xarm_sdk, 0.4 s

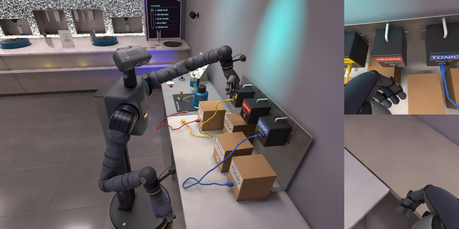R 327 -453 155, 13 28 -95, 51 -84 -18, 44, tips 15 17 124, 24 76 125, 6 76 125, -10 40 66, -22 39 59. L 600 59 513, -11 -47 -88, -70 -59 41, 44, tips 15 -17 124, 21 -76 126, 4 -76 125, -12 -77 121, -28 -79 109. Base. Camera 405 -936 1015, -11 82 -56, 99 13 0
right.set_servo_cartesian([326.8, -452.7, 155.1, -169.6, -14.7, 28.8])
right.set_gripper_position(392)
right.move_thumb(15.3, 17.1, 124.0)
right.move_index(23.7, 76.3, 125.4)
right.move_middle(6.0, 76.4, 124.9)
right.move_ring(-9.8, 40.3, 65.7)
right.move_little(-21.7, 38.6, 59.4)
left.set_servo_cartesian([599.9, 58.5, 513.2, 155.1, -15.1, -42.7])
left.set_gripper_position(389)
left.move_thumb(14.7, -17.4, 124.2)
left.move_index(21.1, -76.1, 125.5)
left.move_middle(3.7, -76.5, 125.4)
left.move_ring(-12.4, -76.7, 121.3)
left.move_little(-27.9, -79.1, 109.3)
base.move(0.0, 0.0, 0.0)

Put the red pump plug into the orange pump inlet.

right.set_servo_cartesian([327.3, -452.6, 154.9, -169.6, -14.6, 28.8])
right.set_gripper_position(390)
right.move_thumb(15.2, 17.1, 124.0)
right.move_index(23.6, 76.8, 125.3)
right.move_middle(6.1, 76.4, 124.9)
right.move_ring(-9.9, 40.3, 65.6)
right.move_little(-21.5, 38.7, 59.5)
left.set_servo_cartesian([572.6, 112.1, 473.4, 157.6, -14.2, -36.8])
left.set_gripper_position(304)
left.move_thumb(14.8, -20.9, 124.2)
left.move_index(21.1, -72.8, 125.5)
left.move_middle(3.7, -74.3, 125.3)
left.move_ring(-12.4, -74.7, 121.3)
left.move_little(-27.9, -76.1, 109.3)
